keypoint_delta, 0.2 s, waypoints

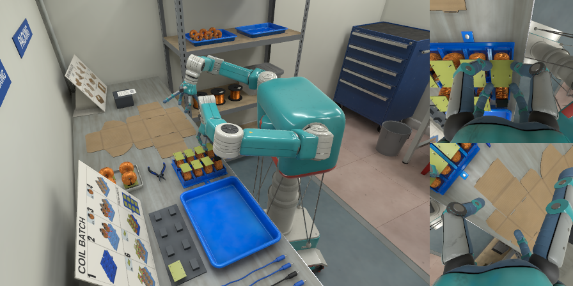R -168 597 1140, -34 93 -15, -41 0 91, 75, tips 0 -44 123, 96 0 108, 0 44 123, -96 0 108. L -45 720 991, 0 100 0, 35 0 94, 46, tips 0 29 123, 30 0 123, 0 -30 123, -31 0 123. Base. Camera 1604, -1 58 81, 100 2 0

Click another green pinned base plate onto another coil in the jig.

R500500500502500496498500504t500500500i500500500m500500500r500500499 L501504500494501487504501514t500492497i488500496m500513496r514500496 B500500500
